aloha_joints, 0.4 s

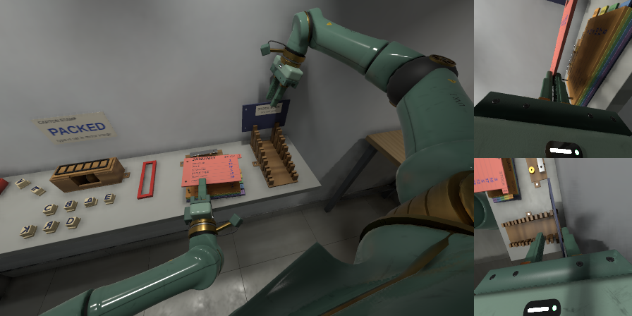R joints 102 65 -86 71 -111 106 -98, 543 -459 217, 17 25 -95, 94 -34 7, 36. L joints 53 5 -100 98 106 88 -20, 447 -132 87, 90 -43 2, 2 0 -100, 4. Torso joints 336. Base. Head -33 46. Camera 134 -45 514, 58 -38 -72, -55 -83 0
[0.919, 0.094, -1.752, 1.707, 1.845, 1.532, -0.353, 0.04, 1.779, 1.130, -1.498, 1.233, -1.935, 1.853, -1.702, 0.32, 0.336, 0.000, 0.000, 0.000, -0.584, 0.799]

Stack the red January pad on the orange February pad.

[0.907, 0.091, -1.750, 1.675, 1.918, 1.495, -0.334, 0.00, 1.712, 1.135, -1.486, 1.239, -1.910, 1.771, -1.678, 0.32, 0.336, 0.000, 0.000, 0.000, -0.583, 0.799]
